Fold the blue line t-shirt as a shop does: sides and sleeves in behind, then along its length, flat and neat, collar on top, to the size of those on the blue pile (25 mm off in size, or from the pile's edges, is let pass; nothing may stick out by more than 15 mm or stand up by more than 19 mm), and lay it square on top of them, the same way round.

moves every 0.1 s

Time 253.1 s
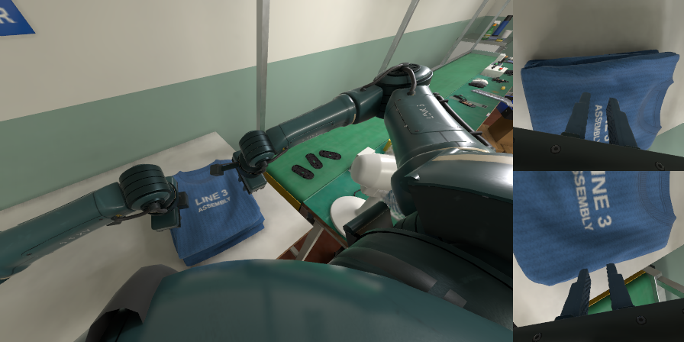C546 R489607337481593532454463581023e570534336 L445607311482593532477464591023e392564252 E470546

R511499506 L511499507 B499513501
R510500506 L510500506 B500511501
R508500505 L508500505 B500509500
R506500504 L506500504 B500506500
R504500502 B500504500
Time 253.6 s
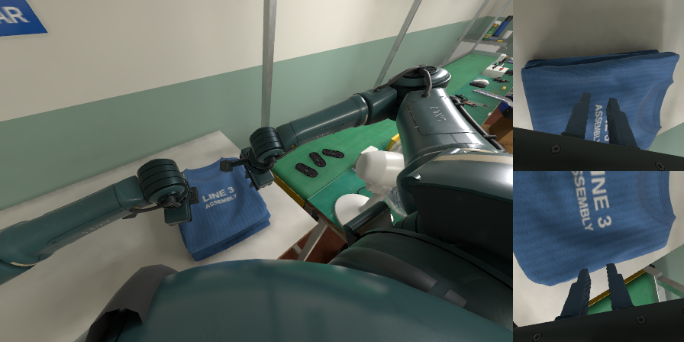C546 R494607340481593532454463581023e576534335 L450607314482593532477464590023e397565257 E470546

L501500501
hold
hold
hold
hold
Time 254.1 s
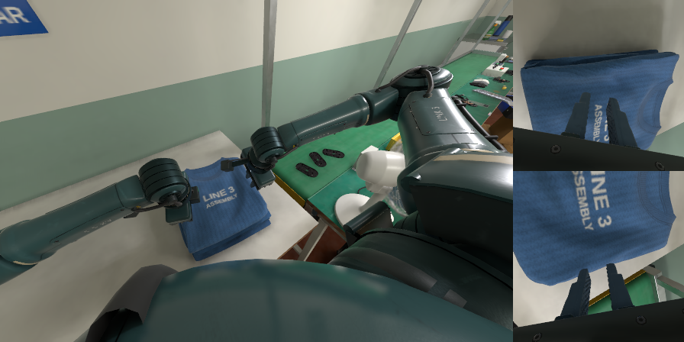C546 R495607340481593532454463581023e576534335 L450607315482593533477464590023e397565257 E470546

R496501511497500498500 L487501516498499498500
R492502522495500497503 L474502531496499495503
R490502526494500497500 L468503537496498494500
R492503524494500496500 L470503535496498494500
R493503522493500496500 L474503532496498494500
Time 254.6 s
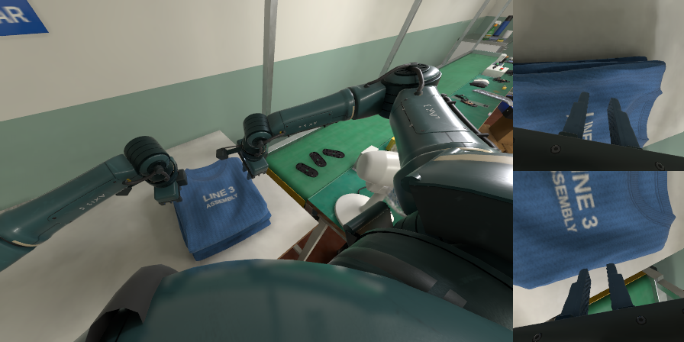C546 R491608350486596524453472583023e571534336 L439608329489596526472472592026e397563258 E470546

R493504520493500497504 L475504530497499494500
R494506519494500497500 L477505527497499494500
R494506517494499496500 L480506525496498494500
R495507515494499496500 L483507523496498494500
R496507513494500497500 L484507520497498495503
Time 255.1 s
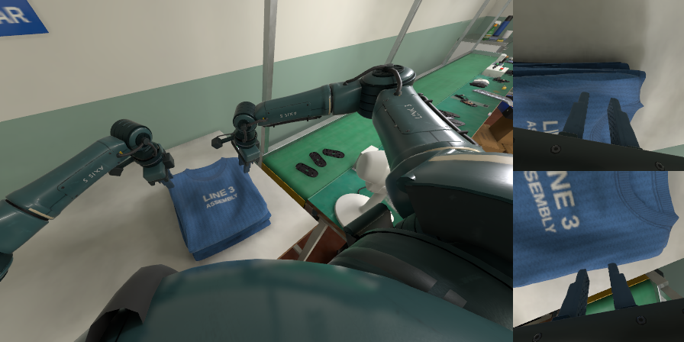C546 R488611360493599512450486586027e563535339 L427611343499598519467482593026e401561263 E470546

R497507511494500497500 L487507517497498495500
R497507509494500496503 L490508515496498494500
R497508507494500496500 L492509512496499494500
R498508506495500497500 L494509510497499495500
R498510504497500498500 L495510508498499497500
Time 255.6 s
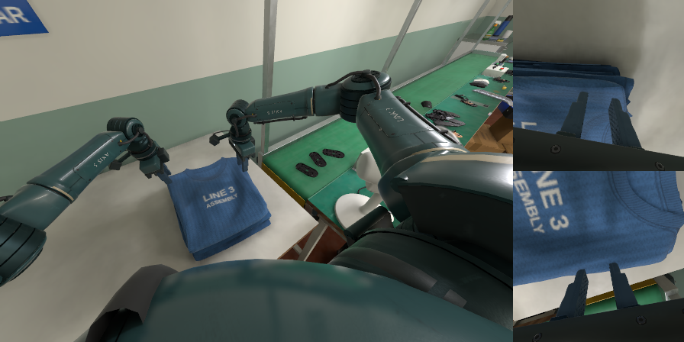C546 R486615365499600501450499587030e555538340 L421615351509599512463492592029e410559270 E470546

R498512503 L496511507
R499513503 L497513505
R500514502 L498514503
R499513501 L499513502
R499511500e497503500 L499511501
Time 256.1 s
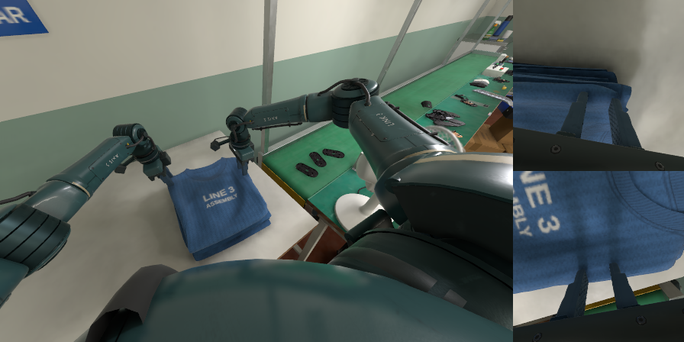C546 R485622366500600500450500587030e552542340 L419622354509599511462493592029e416559273 E470546

R500510500e497500500 L500510500
R500509500e497501500 L500510499
R500509500e498506500 L500510500
R500509500e498507500 L500509500
R500508500e498504500 L501508500
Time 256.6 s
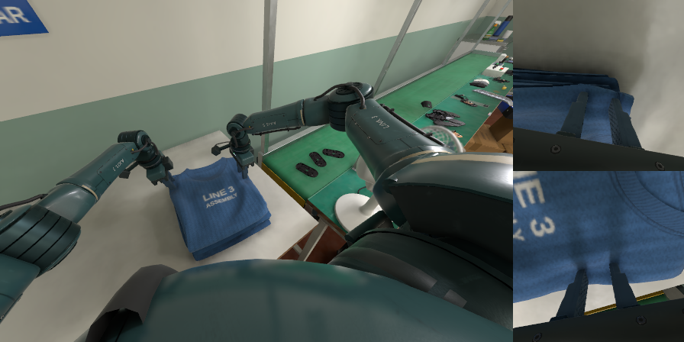C546 R485627366500600500450500587030e550543340 L419627354509599511462493592029e419561273 E470546

R500507500 L500507500
R500505500 L500506500
hold
R500504500
hold
R500503500 L500503500
R501495500 L500495500
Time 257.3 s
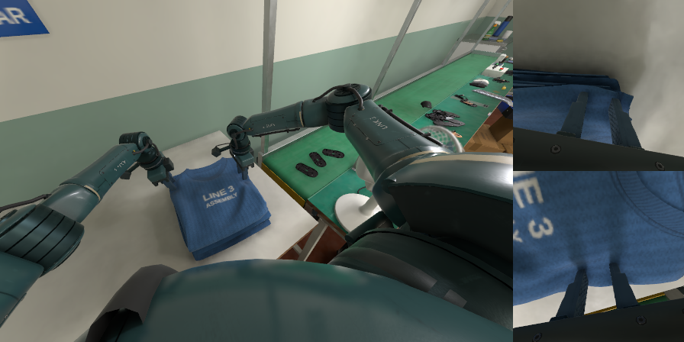C546 R485628366500600500450500587030e550544341 L419628354509599511462493592029e419561274 E470546

R501486499 L500487500
R500481499 L500482500
R501481498 L500481498
R503483494 L503483493
R505485489 L505486487499500499500
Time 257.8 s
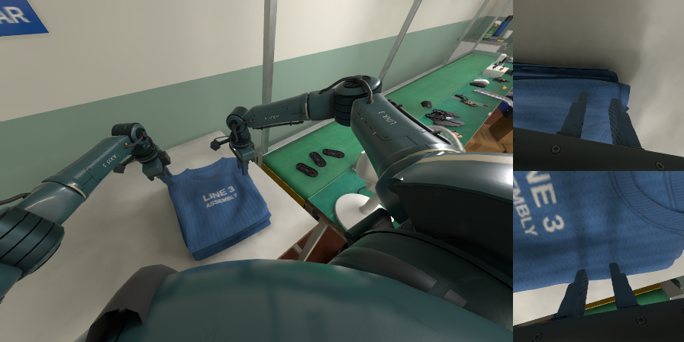C546 R486620365500600500450500587030e553539340 L420620353509599511462493592029e413560271 E470546

R507488483 L509490481
R508492479 L511493478499500499500
R509496479 L511497478498500499500
R509500480 L511500479
R510502480 L512504480498500499500
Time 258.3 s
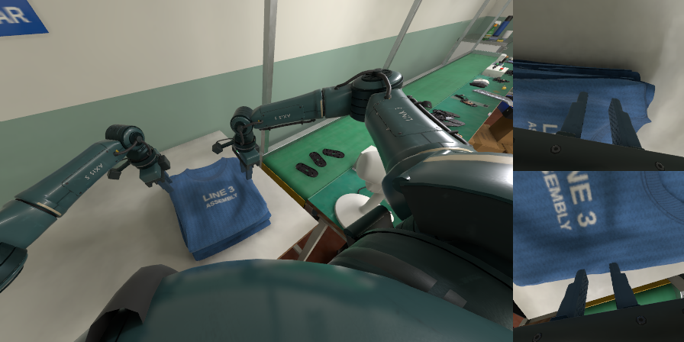C546 R491616354500600500450500587030e561537339 L426617341511599509462495592029e403563263 E470546

R510503480 L510505481498500499500
R506502487 L506504488498500499500
hold
R500501500
hold
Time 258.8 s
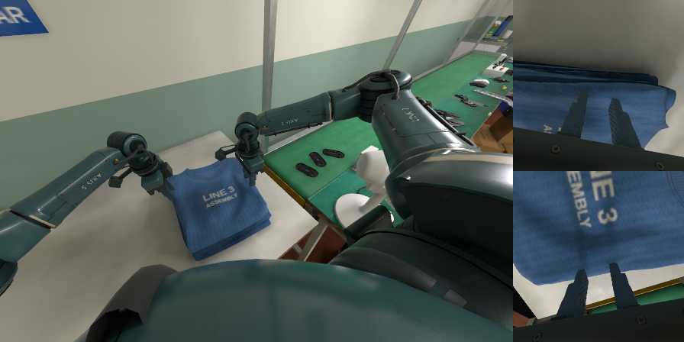C546 R493617349500600500450500587030e564537339 L429618336512599507462498592029e400565260 E470546

R500501500 L501500500
R500505500 L501504500
R500509500 L500508501
R500511500e498502501 L499510501
R500511500e497501501 L500510500
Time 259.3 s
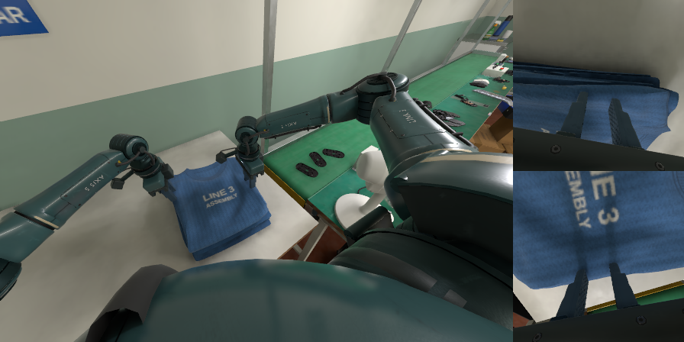C546 R493620348500600500450500587030e563538339 L429621336512599507462498592029e401566260 E470546

R500510500 L500510499
R500511500 L500510500
R500511500 L500510500
R500511501 L500510500
R500511501 L500510500
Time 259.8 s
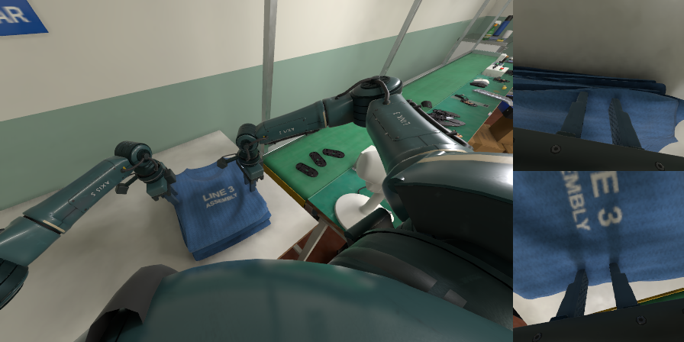C546 R493625349500600500450500587030e562540339 L429626336512599507462498592029e402569260 E470546

R501511500 L500509500
L500506500
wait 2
L500502500
hold
R501500500 L500499500
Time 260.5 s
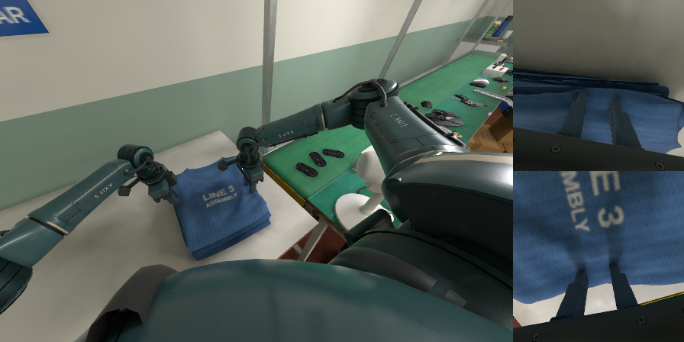C546 R493628349500600500450500587030e561541339 L429628336512599507462498592029e403569260 E470546

R501491499 L500491500
R501483499 L500485499
R501481499 L501483499
R501483497 L502484497
R504485492 L505486492
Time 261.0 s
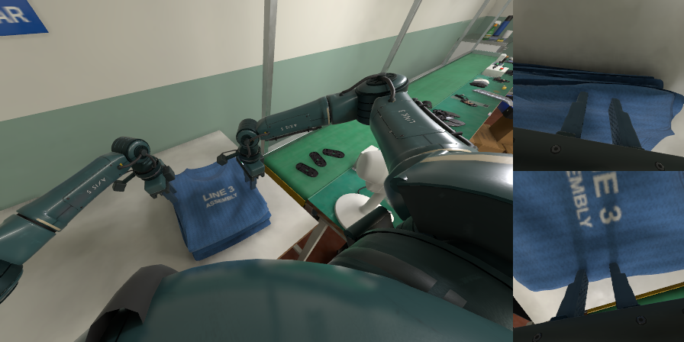C546 R494620348500600500450500587030e564538339 L429621335512599507462498592029e401567260 E470546

R507487486 L508489486
R509490481 L511492481
R510494479 L513495478
R511500477 L514500477
R511504478e509499497 L513505478
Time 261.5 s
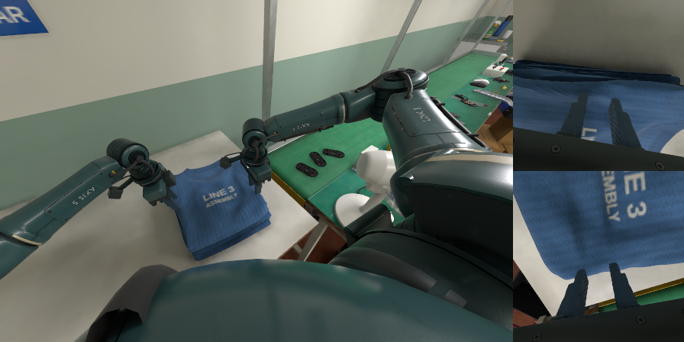C546 R499616338500600500450500587030e570536337 L435617325512599507462498592029e396568254 E470546

R509507482e506500498 L511509482
R506508488e503501499 L507509487
R504510493 L504509493
R501510497 L502509498
R500510499 L500510500
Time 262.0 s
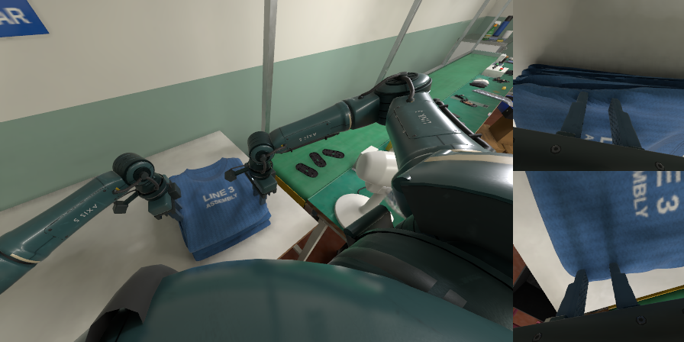C546 R502621332500600500450500587030e572538337 L439623319512599507462498592029e395572251 E470546

R500510500 L500509500
R501511500 L500509499
R500512500 L501509499
R500513500 L500510500
R500512500 L500509500
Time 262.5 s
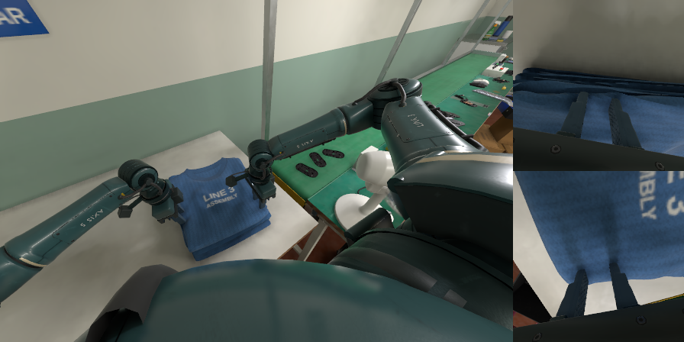C546 R502627332500600500450500587030e570541337 L439627319512599507462498593029e396574250 E470546

hold
hold
R500502500
hold
R500497500 L500497500500500500500
R501488500 L500489499
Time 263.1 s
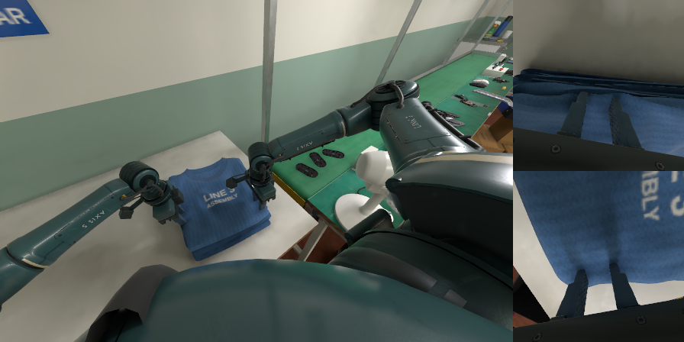C546 R502628332500600500450500587030e570541337 L439628319512599507462498593029e395574250 E470546

R500483499 L500484499
R500483499 L501483499
R498485497 L503485495
R495487495 L507488489
R493489492 L511491482
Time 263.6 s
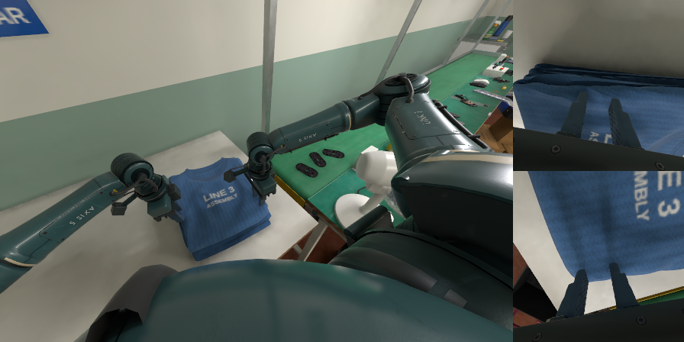C546 R501620331500600500450500587030e571538336 L440621317512599507462498592029e394571249 E470546

R491492490 L514494477
R490497489 L515498475
R489502489 L515503475
R490506489 L513507478
R492508491e488502504 L511509482
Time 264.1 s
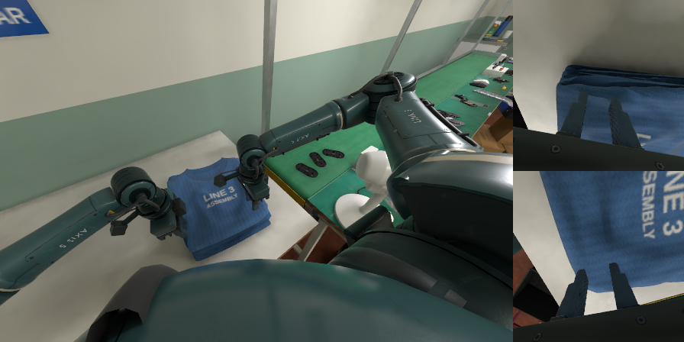C546 R496618326500600500450500587030e566538338 L448619305512599507462498592029e392574245 E470546

R495509494e491502502 L508509488
R497509497e495502502 L504509494
R499509499 L501509498
R500509500 L500508500
R500510500 L500508500
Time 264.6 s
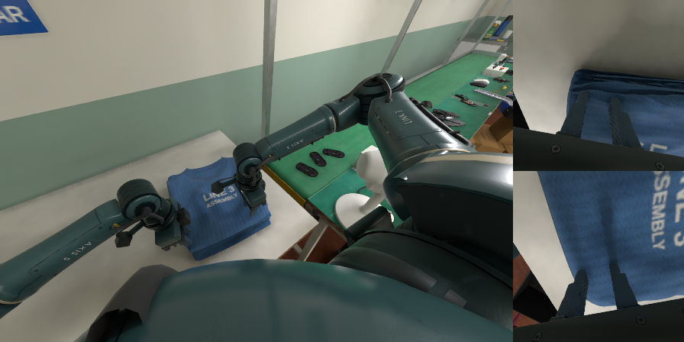C546 R495623323500600500450500587030e562539339 L451624300513599507462498592029e392577243 E470546

R500510500 L500508500
R500510499 L500509499
R500510499 L500509500
R500508500 L500506500
L500503500
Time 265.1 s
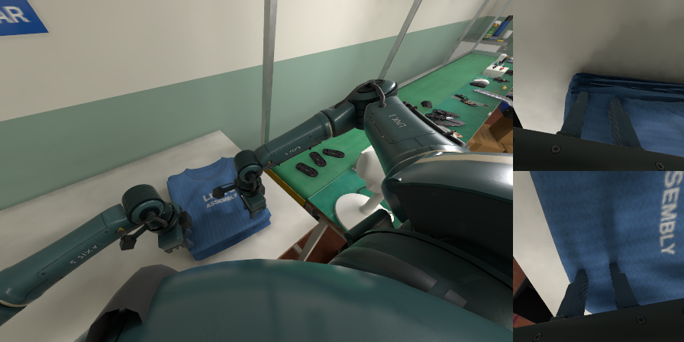C546 R494628323500600500450500587030e561541339 L451628300513599507462498593029e392578242 E470546

hold
hold
R500501500 L500500500
R500494500 L500494500
R500486500 L500487500
R500481501 L500483501
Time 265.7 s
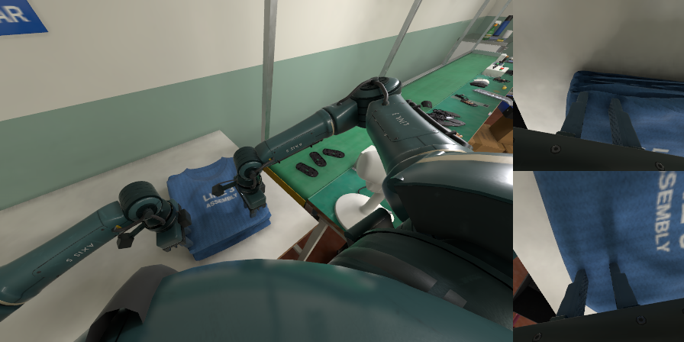C546 R494624323500600500450500587030e562540339 L451624300513599507462498593029e392577242 E470546

R500480501 L499481501500500501500
R499481502 L499481501499500502500
R499481504 L498481502498500503500
R499480506 L498481504498500504500
R499480508 L498481506498500504500
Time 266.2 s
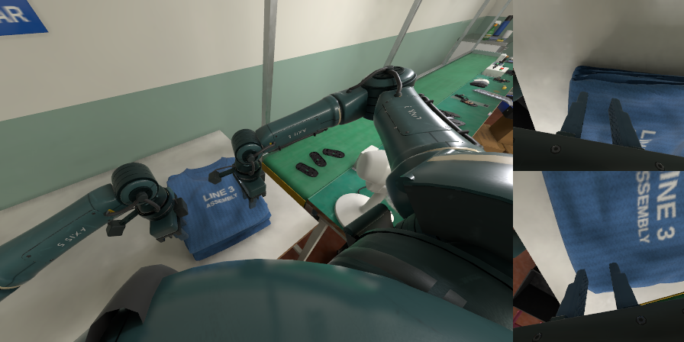C546 R494613325500600500450500587030e564535339 L450614302507600505462498593029e392572247 E470546

R499481510 L497482507497500504500
R498481513 L496482508497500504500
R498480515e503488499 L495481509498500504500
R498481514 L496482509498500504500
R498489509 L498489506
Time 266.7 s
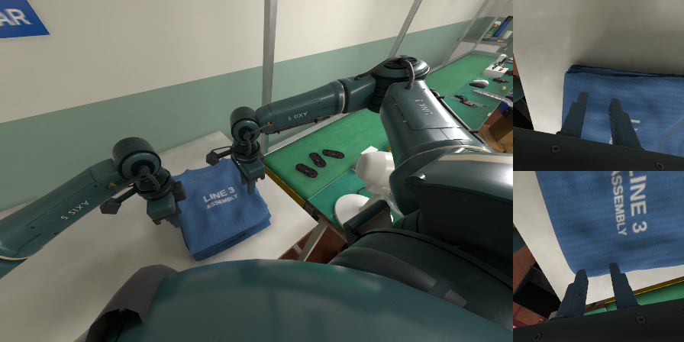C546 R493604332500600500450500587030e566531338 L448605306500600500462500593029e395566254 E470546

hold
hold
R500500500 L499500500
hold
L500500500
R497500505 L497500505
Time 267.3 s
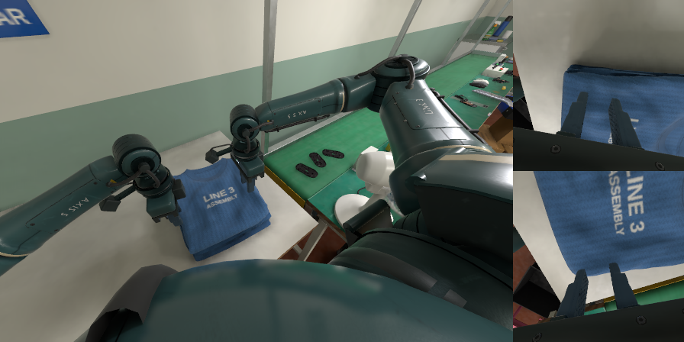C546 R493604333500600500450500587030e566531338 L447605306500600500462500593029e395566255 E470546

R492500514 L492500514
R488500521 L488500521
R487500524 L487500524
R487500524 L487500523
R487500523 L487500523
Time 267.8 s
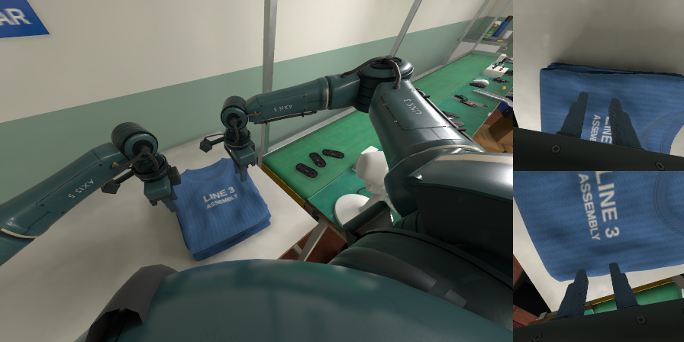C546 R486604344500600500450500587030e560532339 L441605318500600500462500593029e397563258 E470546

R487500522 L487500523
R487500523 L488500523
R487500523 L487500522500500500500
R487500523 L487500522
R490500518 L490500518
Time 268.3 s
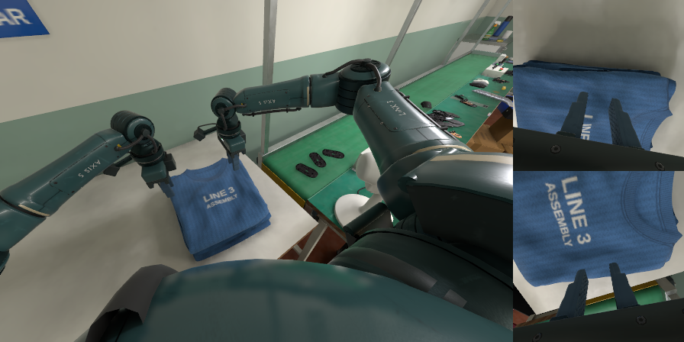C546 R479604356500600500450500587030e552533340 L434605330500600500462500592029e401560263 E470546

L496500509
hold
R500499500
hold
R504502508501500499503 L495502501500499501503
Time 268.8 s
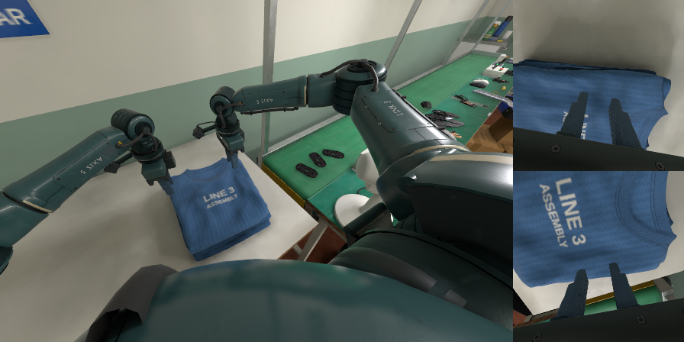C546 R479604358500600500450500587030e550533340 L433605331500600500462500592029e402559264 E470546

R512506520501500498500 L487506502499498502500
R517510528502500496504e499501500 L481509503498497504504
R517511529502500496500 L480511504498496504500
R514511527502500496500 L482512504498496504500
R513512525503500496500 L484512504498497504500
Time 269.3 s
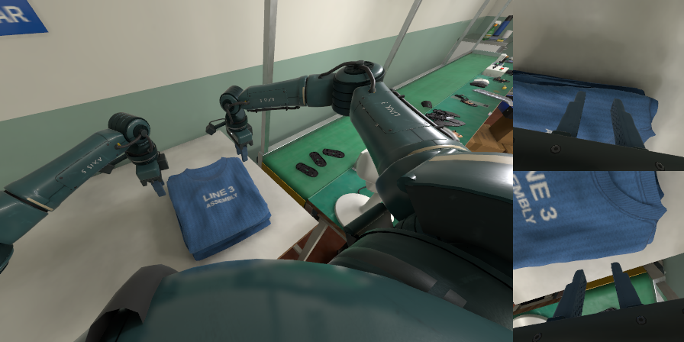C546 R487608372507600503450501587034e550534340 L423609333493600496456500590035e402559264 E470546

R511514523503500496505 L487513504498497505505
R508514520502500496500 L488514504498496505500
R506515517502500496500 L489515504498496504500
R503515514503500496500 L491515504498497504500
R501516512503500496500 L492516505498497503500
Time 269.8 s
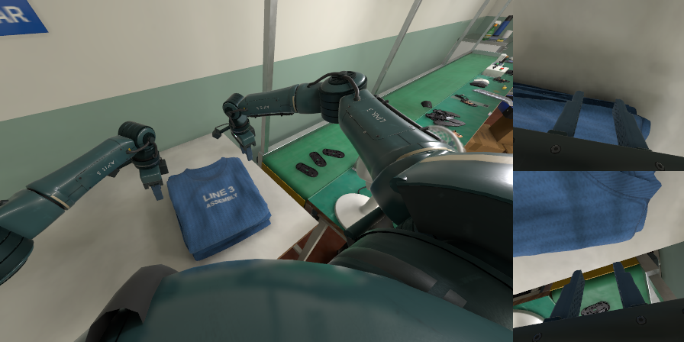C546 R490616381514599508450500587039e545538341 L418617335486599492451500587040e406559267 E470546

R498519510 L494519506
R497520509500500500503 L496520506500500501503
R496519507 L499519505
R496516504 L500515504
R497512502 L502510504
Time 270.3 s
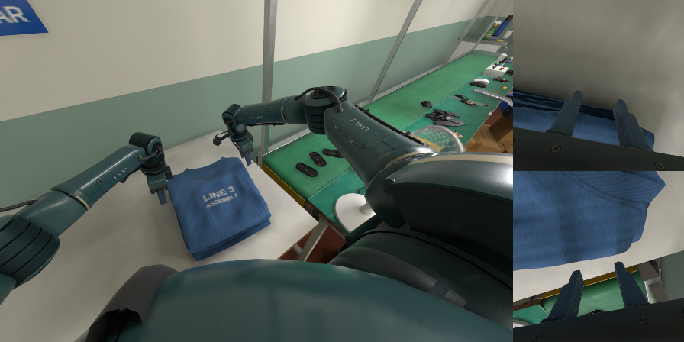C546 R488625385515599508450501587042e538545340 L416626338485598491450500587043e412562270 E470546

R496508500 L503507503
R496506498 L504506502
R495505496 L504505502
R495505496 L504504502
R495505497 L504504502
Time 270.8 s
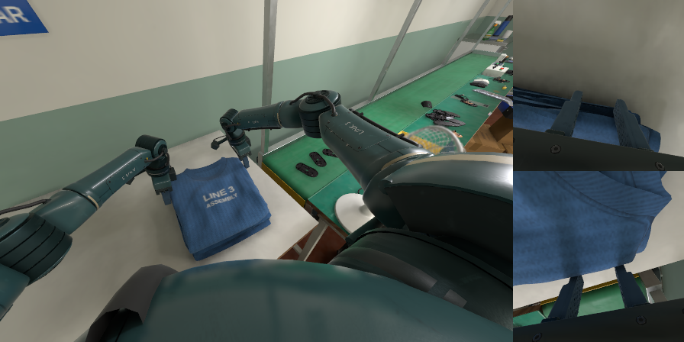C546 R486629384515599508450500586042e535547339 L418629339485598491450500587043e415563271 E470546

R496505497 L503504501500500500497
R496504497500500500497 L503504501
R495504497 L503503502
R495504498 L502503502
R495504498 L502503501
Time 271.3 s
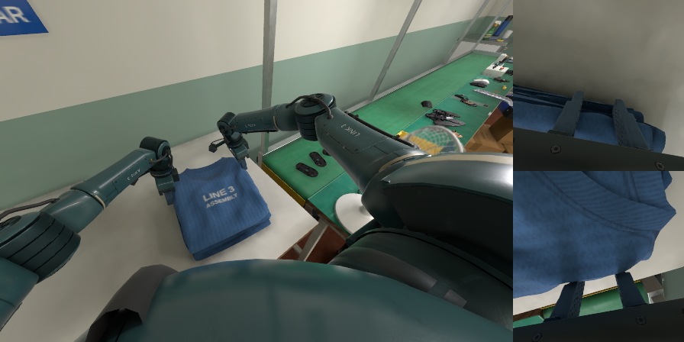C546 R484631383515598509450500587039e533548339 L419631340485598491450500587040e417564272 E470546

R496503498 L502502501
L501501501500500500503
R498502498 L500500500500500500503
R498502498500500500503 L500500500
L500501500500500499497
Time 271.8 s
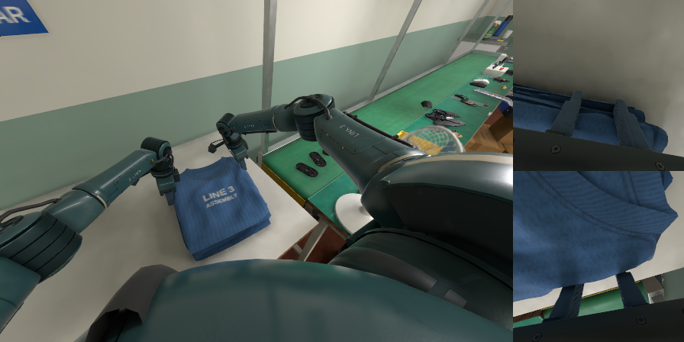C546 R483631382516598509450500587042e532548339 L420631340485598491450500587040e418564272 E470546

hold
L500500500
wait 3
R502501502 L496500499500500500503
R507500504 L492499497
R509499505499500500497 L492499496
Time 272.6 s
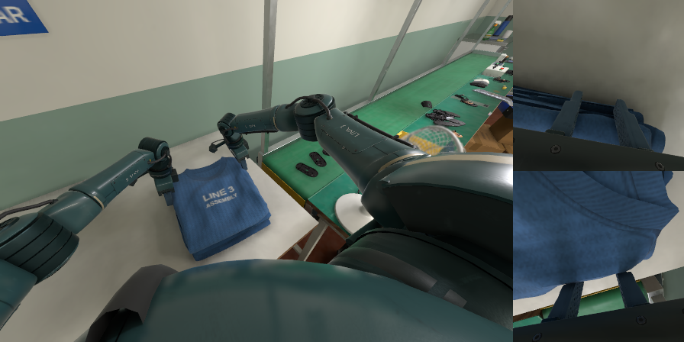C546 R485631383515598509450500587042e533548339 L418631340485599491450500587043e416564271 E470546

R509497504 L493497496500500500497
R508493503 L495494496
R507488501 L496489496
R506482500 L497484496
R505478500 L498481496
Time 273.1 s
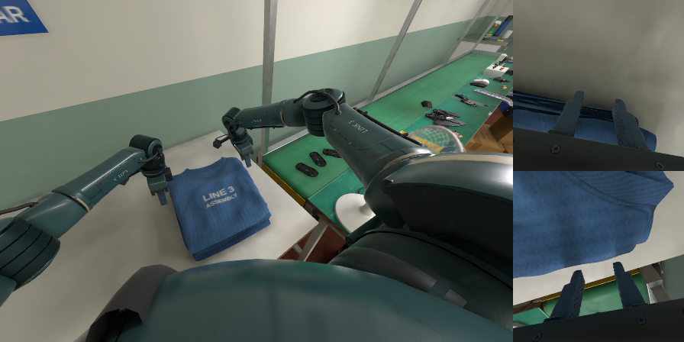C546 R489626384515598508450500587039e538545340 L416627337485599491450500587040e411562269 E470546

R504476499500500500503 L499479497
R503477498500500501496 L500479498
R500479496499500502500 L502480499501502498500
R496481494498500504488 L505482499502504496496
R491482489497500505500 L507482499503504495500
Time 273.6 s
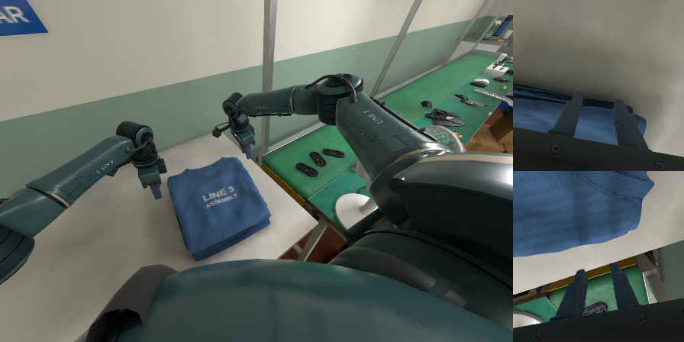C546 R489615383512599507450500587029e544539340 L417616336488599493453500588038e406559267 E470546

R487483484497500505493 L511483500503504495495
R483483480497499505500e502489500 L514483500502504495500
R480483477497500505494 L516483500502505494497
R477483474497500505500 L517483501502505494500
R477485474497500505500 L518485501502504495500
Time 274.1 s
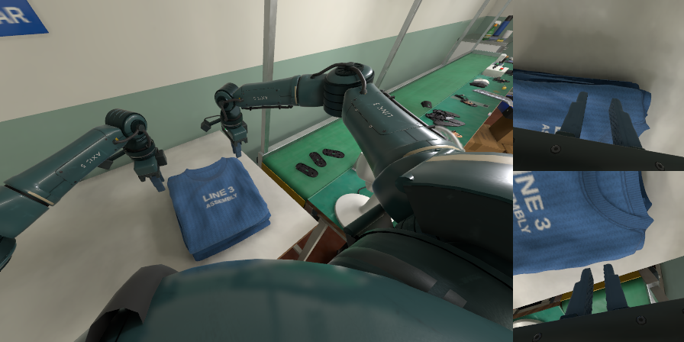C546 R480606372503600502450500587016e545534340 L424607336498600499460500592030e403557266 E470546

R485490483498500503500 L512490501
L504496500501501499500
hold
hold
R502501498499507500500 L501501498
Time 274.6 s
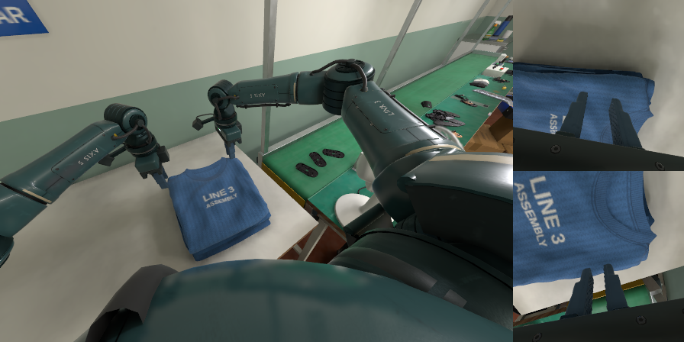C546 R476603367500600500450500587016e545533340 L427604336500600500462500593030e403556266 E470546

R503501496499514500500 L502501496
R504501495499517501500 L503500495
R505500496499518501500 L503500495
R505500496499518500500 L503500495
R505501495499517500503 L503500495
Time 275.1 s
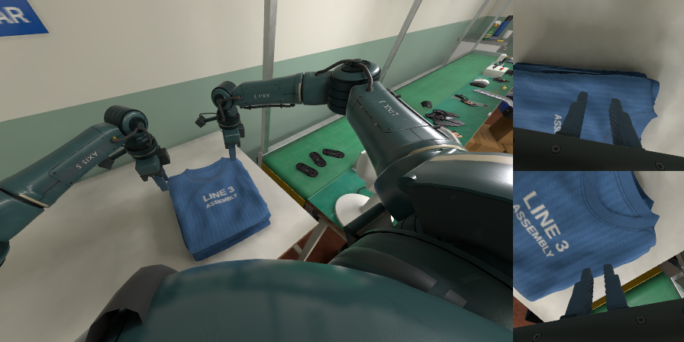C546 R478603365499600498478501598016e548533340 L429604334500600500462500593030e401557264 E470546

R505502495499517501500 L502500495
R505502495499517501500 L502500495
R505501495499518500500 L503500496
R505501495499518500500 L503500496
R505502495499517500500e507496499 L503500495
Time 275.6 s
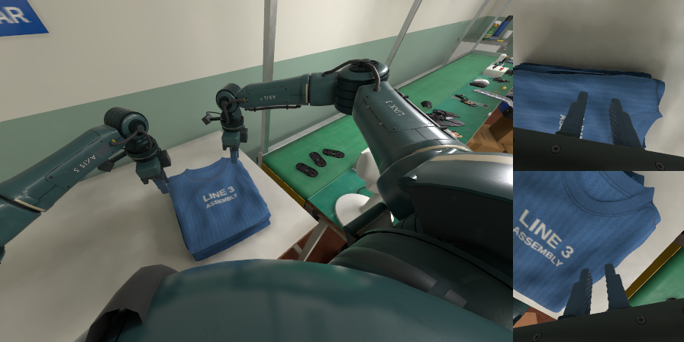C546 R481604362498600497511503599019e552533340 L430604332500600500462500593030e400558263 E470546

R505502495499517500500 L503500495
R504501495499517501500 L503500495
R505502495499517501500 L503500495
R506502495499517500500 L503500495
R505502495499517500503 L502500495
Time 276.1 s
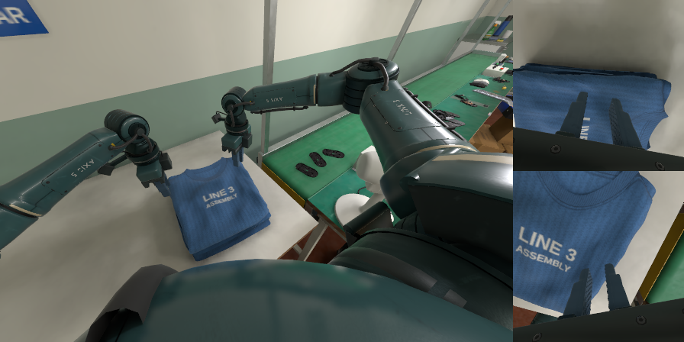C546 R483605359496600496542505591019e556532340 L432604329500600500462500593030e399559262 E470546

R504502495499518500500 L502500495
R505502495499518501500 L503500495
R505502495499517501500 L503500495
R506502495499517500500 L503500494
R505502495499517500500 L503500494
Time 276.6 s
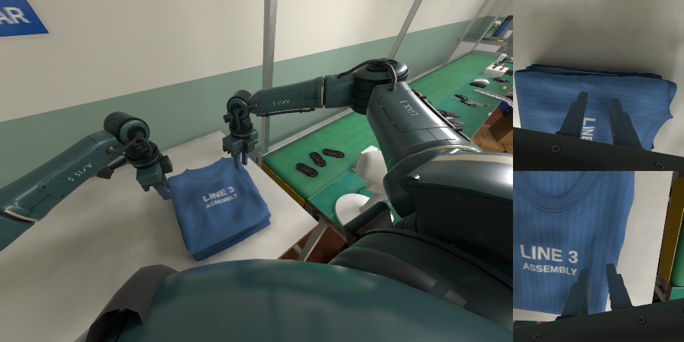C546 R486606357495600496569506572022e560533339 L433604326500600500462500593030e398560260 E470546

R505502495499517500500 L503500495
R505503495498518500500e505498499 L503500495
R506503494498518500500e505498499 L503501495
R505502494498518500500e508498498 L503501495
R505503494497518500503 L503500495
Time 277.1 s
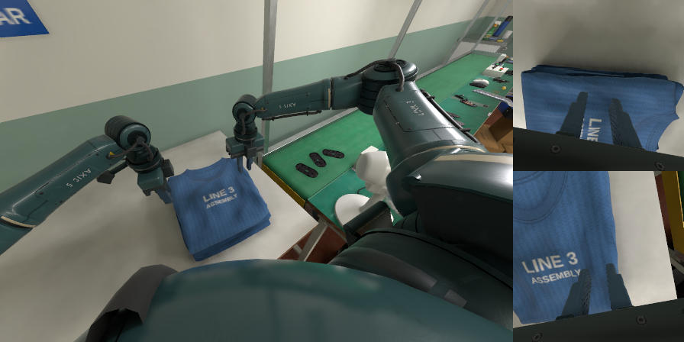C546 R489608354493600496589508545022e563532339 L435605323500600500462500593030e397561259 E470546

R506503495497518500500 L503499495
R506503494497518500500 L503499495
R506504494497518500500 L503500495
R505504494498518500500 L503500495
R505504494498518500500 L503500495
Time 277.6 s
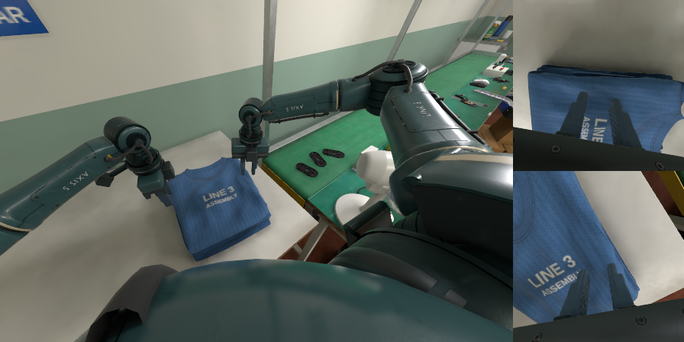C546 R492609351492599493599509512025e567533338 L437604320500600500462500593030e396561258 E470546

R505504494497518500500 L503500494
R506504494497518500500 L503500494
R506504494497518499503 L502501495
R506504495497519499500 L503501495
R506504495498518500500e506499498 L503500494
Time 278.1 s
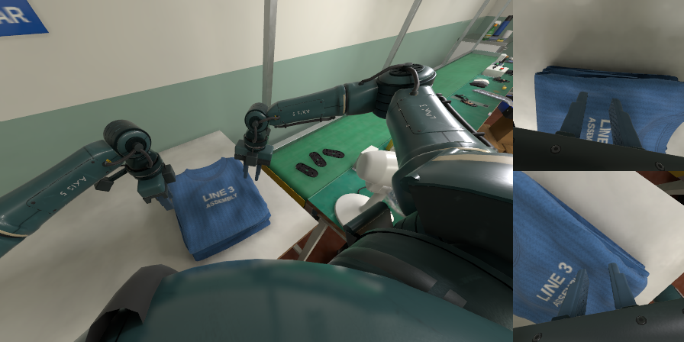C546 R495611347490599491597508477028e571534337 L438604317500600500462500593030e395562257 E470546

R506504494498518500500e508497497 L503500494
R505504494497518500500 L503500495
R505505494497518500500 L503500495
R506504495498518500500 L504498495
R507505494498518500500 L504500494
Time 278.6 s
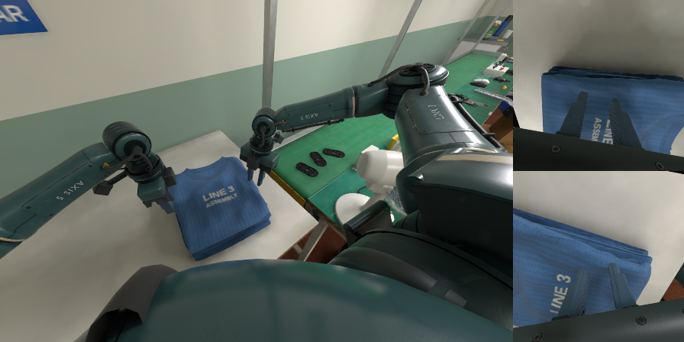C546 R498613344487599491583506445028e575534335 L440604314500600500462500593030e395562256 E470546

R506505494497519500503 L503501494
R506506494497519500500 L503501494
R506505495498517500500 L502500495
R504503496499510500500 L501500497
L501500499
